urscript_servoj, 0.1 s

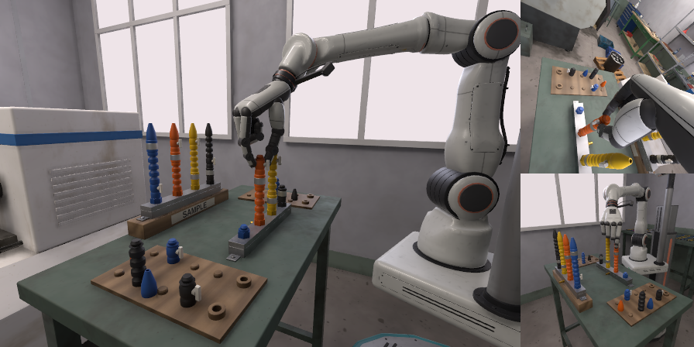R joints -40 -6 104 9 63 -64, 388 400 1018, 0 0 -100, 24 97 0, 8, tips 21 46 175, 22 85 177, 10 64 89, -14 61 79, -31 60 72. Torso joints 351. Base. Camera -69 804 1108, 73 -65 -20, -66 -75 1
servoj([-0.6933, -0.1065, 1.8151, 0.1643, 1.1041, -1.1191])
rq_move(241)
set_thumb([0.021, 0.046, 0.175])
set_index([0.022, 0.085, 0.177])
set_middle([0.010, 0.064, 0.089])
set_ring([-0.014, 0.061, 0.079])
set_little([-0.031, 0.060, 0.072])
set_torso([0.351])
set_base([0.000, 0.000, 0.0000])

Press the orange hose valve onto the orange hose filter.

servoj([-0.6941, -0.1049, 1.8109, 0.1596, 1.1092, -1.1179])
rq_move(255)
set_thumb([0.021, 0.052, 0.174])
set_index([0.023, 0.078, 0.175])
set_ring([-0.015, 0.061, 0.079])
set_little([-0.031, 0.059, 0.073])
set_base([0.000, 0.000, -0.0001])
